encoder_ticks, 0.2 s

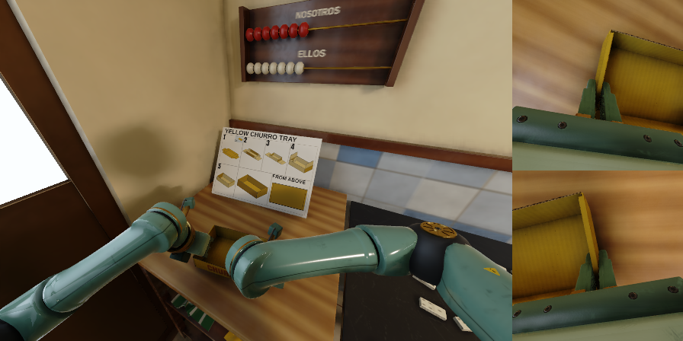R joints 93 8 -97 108 90 -119 -28, 485 12 777, 45 -9 -89, -20 -98 0, 6. L joints 51 40 -40 125 82 -121 -95, 522 194 798, 42 -8 -90, -19 -98 0, 8. Torso joints 188. Base. Camera 226 9 1244, 86 8 -51, 10 -100 0
3105,2139,945,3279,3074,700,1734,6,2627,2506,1588,3475,2985,666,970,8,188,0,0,2048

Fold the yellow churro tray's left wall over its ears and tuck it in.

3102,2137,941,3271,3075,700,1731,5,2628,2506,1589,3474,2986,665,970,9,187,0,0,2048
